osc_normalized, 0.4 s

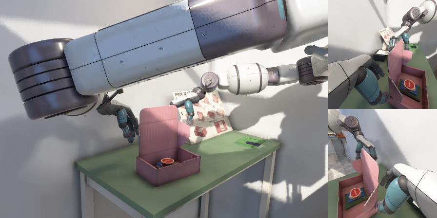R 658 -147 960, -22 37 -90, 82 57 3, 53, tips 22 21 153, 30 94 155, 6 95 155. L 695 76 957, -32 -29 -90, -60 80 -4, 53, tips 21 -21 153, 30 -95 155, 6 -95 155. Base. Camera -67 669 1267, 69 -69 -21, -70 -71 3

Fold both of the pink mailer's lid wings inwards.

[-0.063, 0.072, -0.003, 0.095, 0.115, 0.033, 0.11, 0.000, 0.000, 0.000, 0.000, 0.000, 0.000, 0.000, 0.000, 0.000, -0.111, -0.055, -0.011, -0.057, 0.133, 0.027, 0.11, 0.000, 0.000, 0.000, 0.000, 0.000, 0.000, 0.000, 0.000, 0.000, 0.000, 0.000, 0.000]
